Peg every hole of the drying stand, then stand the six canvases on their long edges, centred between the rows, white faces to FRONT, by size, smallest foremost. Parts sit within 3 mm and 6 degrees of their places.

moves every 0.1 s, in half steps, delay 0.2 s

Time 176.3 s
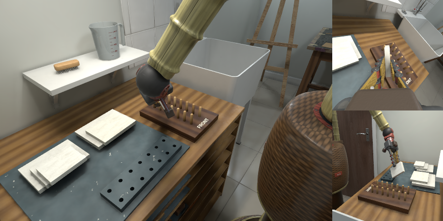C534 R494599417505570571590465528015e558469360

R549490520467552525500
R549492520467552525500
R549492520465552526500
R549494520465552526500
R549494520465552526500
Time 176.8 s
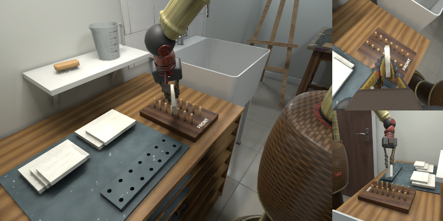C534 R507598422514590541599490488015e567459370

R549496520467550523500
R549498522471546522500
R554504523474540519500
R549510520483528513500
R538512517491516506500
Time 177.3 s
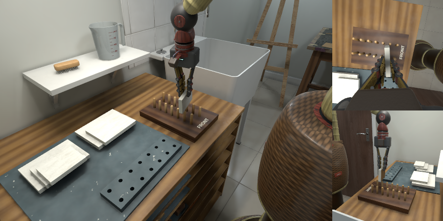C534 R519598428503600508585501447015e578454381

R521510509
hold
hold
R504496499
hold
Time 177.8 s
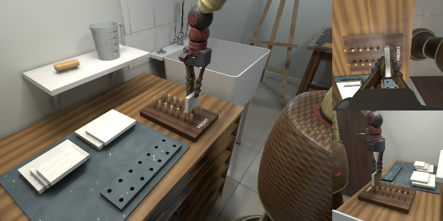C534 R525601431500600501579501439015e579455383

R504496501498500501500
R502500499
R504506499499500502500
R506512498499500502500
R506514498
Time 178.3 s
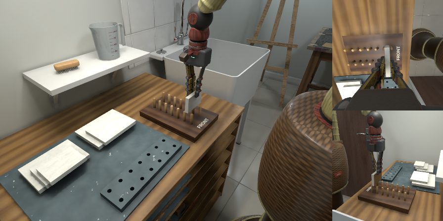C534 R525601431499600501579501439015e579455384

R504520499
R502530499
R502536499
R502538499
R502532499
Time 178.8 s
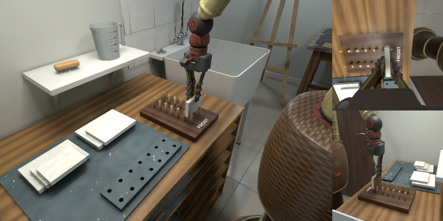C534 R526608431499600500579501439015e577459387

R502522499
R504512499
hold
hold
hold
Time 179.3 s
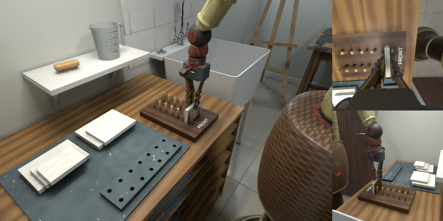C534 R526615431499600500579501439015e574462389

hold
R502498499498500501510
hold
hold
hold
hold
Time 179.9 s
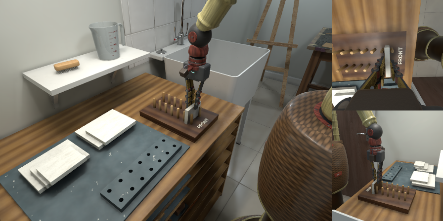C534 R526615431499600499579501439015e574462389

hold
hold
hold
R502486499500500500505
R502466499e510488489
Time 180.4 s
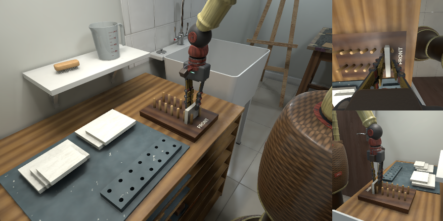C534 R526615431499600499579501439025e574463389

R486454485503496497500e504482474
R460456459511486493500e487486460
R439468442519472487500
R434482437527456478500
R434490439533448475500
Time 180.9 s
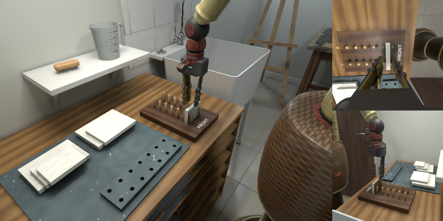C534 R520607425502600505583501445030e573459380

R439496442535446474500
R442498445535446474500
R442500447535444474500
R442500447536444474500
R442502445536446474500
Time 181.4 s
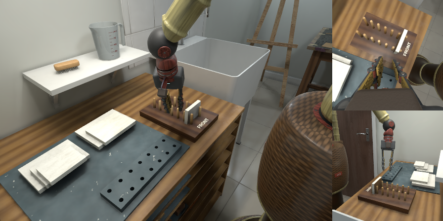C534 R502606409515591540599489488030e559465364

R442502445535446476500
R440504446535444474500
R442504447535444474500
R442506445535446474500
R442506445535444474500
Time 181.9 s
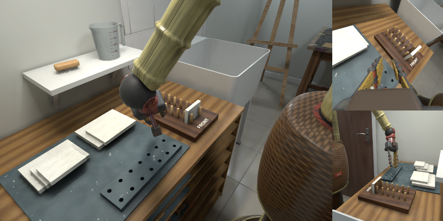C534 R486607394505568573588462529030e546478346

R440506446535444474500
R442508447536444474500
R442508445536444474500
R442510445535444474500
R440510446535444474500
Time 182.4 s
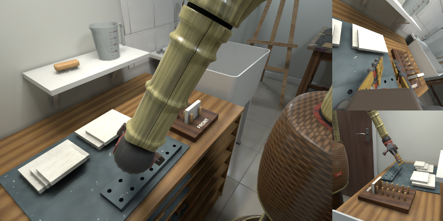C534 R469610379477543587554431548030e540492331

R442512447536444474500
R442512445536444474500
R442514445534444472500
R442516445534446472500
R440518444533450475500
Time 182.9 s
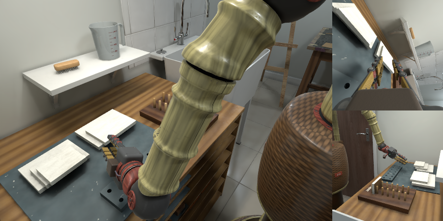C534 R452613363442524578511408537030e537503325

R439522442528458480500
R445524450517470485500
R462524465508484492500
R481516482503494497500
R495506495
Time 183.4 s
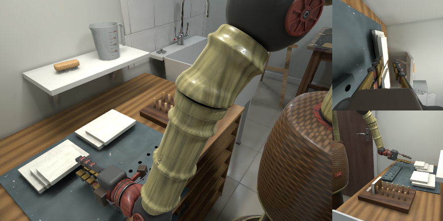C534 R436619348421521558484402513030e534511323

hold
hold
hold
hold
R492502508
